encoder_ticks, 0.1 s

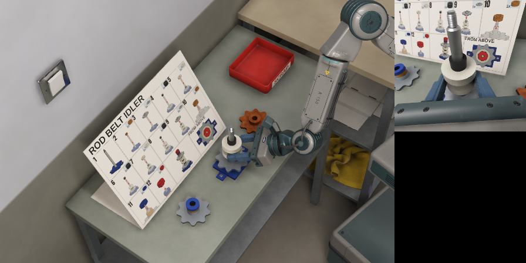R joints -29 48 43 117 -141 61 -42, 424 513 78, 73 53 -43, 59 -81 0, 51. Torso joints 454. Camera -399 1219 1621, 49 -35 -80, -64 -76 -6
1720,2594,2537,3384,439,2740,1566,51,454

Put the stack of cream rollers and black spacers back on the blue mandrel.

1720,2595,2537,3384,439,2740,1566,71,454
